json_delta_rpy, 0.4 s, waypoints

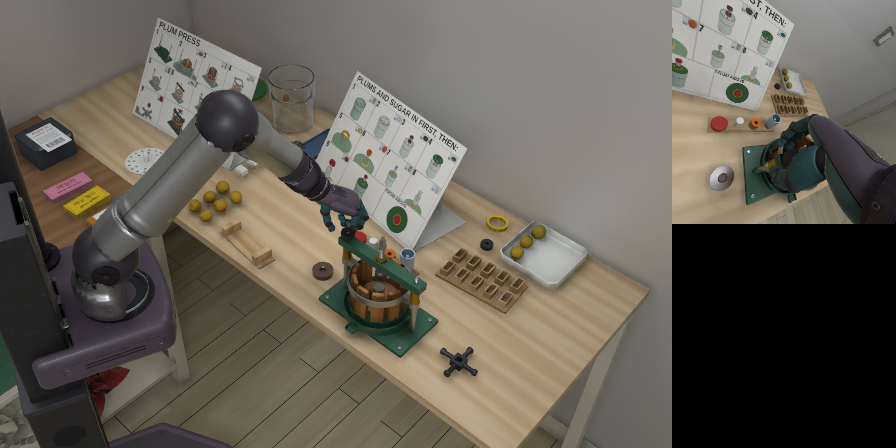R 574 93 191, 0 0 -100, 97 -26 0, 32, tips 18 25 124, 24 71 125, 6 73 126, -10 41 66, -21 39 60. Base. Camera 6 -1048 1391, 32 66 -68, 90 -43 1

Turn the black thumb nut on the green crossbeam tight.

{"arm": {"position": {"x": -1.6, "y": -50.5, "z": -0.3}, "rotation": {"roll": 0.0, "pitch": 0.1, "yaw": -0.1}, "grip": 0.34, "thumb": {"thumb_x": -2.4, "thumb_y": -1.6, "thumb_z": -0.1}, "index": {"index_x": 0.1, "index_y": 0.2, "index_z": 0.0}, "middle": {"middle_x": 0.1, "middle_y": -3.9, "middle_z": -1.1}, "ring": {"ring_x": 0.0, "ring_y": 0.0, "ring_z": -0.9}, "little": {"little_x": 0.3, "little_y": 0.0, "little_z": 0.2}}, "base": {"forward": 0.1, "left": -0.1, "turn_left": 0.0}}
